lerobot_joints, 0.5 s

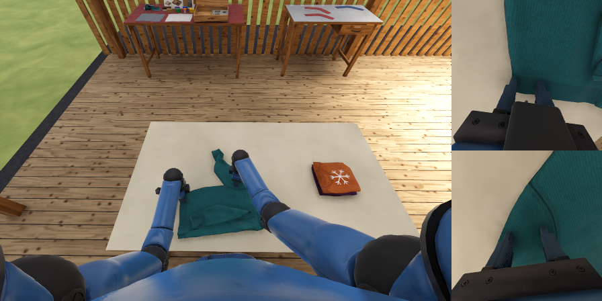R joints -15 23 56 0 -78 -57, 539 -90 14, 0 0 -100, -95 31 0, 50. L joints -3 5 81 0 -85 -85, 458 198 14, 0 0 -100, -100 -4 0, 36. Torso joints 795. Base. Head -3 54. Camera 101 -4 911, 58 -3 -81, -5 -100 0
{"right_j1.pos": -15.1, "right_j2.pos": 22.5, "right_j3.pos": 55.8, "right_j4.pos": 0.3, "right_j5.pos": -78.2, "right_j6.pos": -57.2, "right_grip.pos": 53, "left_j1.pos": -2.7, "left_j2.pos": 4.5, "left_j3.pos": 80.8, "left_j4.pos": -0.1, "left_j5.pos": -85.3, "left_j6.pos": -84.8, "left_grip.pos": 38, "t1.pos": 794.7, "forward.pos": 0.0, "left.pos": 0.0, "turn_left.pos": 0.0, "pan.pos": -2.9, "tilt.pos": 54.5}

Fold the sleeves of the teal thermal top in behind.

{"right_j1.pos": -15.4, "right_j2.pos": 22.0, "right_j3.pos": 56.2, "right_j4.pos": 0.3, "right_j5.pos": -78.3, "right_j6.pos": -56.9, "right_grip.pos": 42, "left_j1.pos": -2.7, "left_j2.pos": 4.0, "left_j3.pos": 81.0, "left_j4.pos": -0.1, "left_j5.pos": -84.9, "left_j6.pos": -84.8, "left_grip.pos": 28, "t1.pos": 794.0, "forward.pos": 0.0, "left.pos": 0.0, "turn_left.pos": 0.0, "pan.pos": -2.9, "tilt.pos": 54.5}
